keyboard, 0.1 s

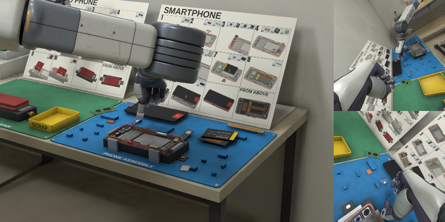R -72 519 1319, -11 99 -6, 6 7 100, 22, tips 17 21 106, 17 73 108, 7 44 74, -10 41 66, -22 39 59. L -302 334 1494, 17 98 -11, -94 20 29, 0, tips 14 -39 123, 22 -48 125, 4 -49 124, -12 -51 122, -28 -53 110. Base. Camera 561, 0 36 93, 100 1 0

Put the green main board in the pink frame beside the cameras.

R> a11 f2 w15 q4 j1 x1
